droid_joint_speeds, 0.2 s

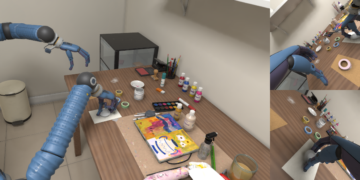R joints 63 30 -42 101 35 -90 36, 840 -152 779, 0 0 -100, 99 12 0, 55, tips 15 4 144, 24 73 142, 6 74 142, -9 33 65. L joints 92 48 -73 118 46 -70 57, 772 131 915, 28 -8 -96, -93 25 -29, 79, tips 15 6 142, 23 -89 142, 6 -89 142, -10 -90 138. Torso joints 208. Camera 561 -952 1453, 41 74 -53, 90 -43 10

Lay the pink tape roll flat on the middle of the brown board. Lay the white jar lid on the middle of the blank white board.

[0.00, 0.00, 0.00, 0.00, 0.00, 0.00, 0.00, 0.65, 0.000, 0.000, 0.000, 0.000, 0.000, 0.000, 0.000, 0.000, 0.000, 0.000, 0.000, 0.000, 0.00, -0.02, 0.00, -0.01, 0.00, -0.01, 0.00, 0.32, 0.000, 0.000, 0.000, 0.000, 0.000, 0.000, 0.000, 0.000, 0.000, 0.000, 0.000, 0.000, 0.000]
